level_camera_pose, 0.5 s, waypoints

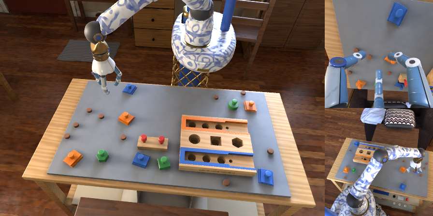R -224 688 719, 0 100 1, 87 0 -49, 55, tips 0 -42 147, 28 16 147, -28 16 147. Base. Camera 843, 0 76 65, 100 -1 0
R444672430500600501587500451055t500500500i500500500m500500500 B500500500

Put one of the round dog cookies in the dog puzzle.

R425685426499600500578500438015t500519497i487492495m513492495
